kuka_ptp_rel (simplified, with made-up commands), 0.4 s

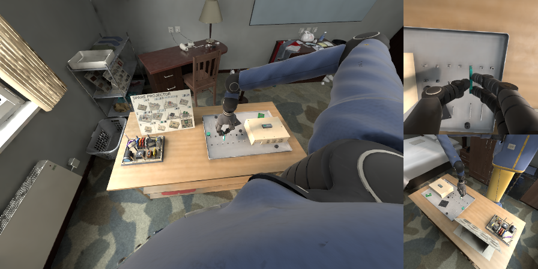R joints 95 66 -119 121 -68 -11 72, 567 -418 928, 1 0 -100, 33 94 0, 0, tips 0 -12 176, 15 11 178, -15 11 178. Torso joints 842. Base. Head -26 53. Camera 123 -41 1649, 54 -26 -80, -43 -90 0

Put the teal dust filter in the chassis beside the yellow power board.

PTP_REL {A1 -2.07, A2 -11.98, A3 3.80, A4 0.51, A5 -1.73, A6 0.13, A7 12.88}
GRIP(0.0)
SET_torso({t1 2.5})
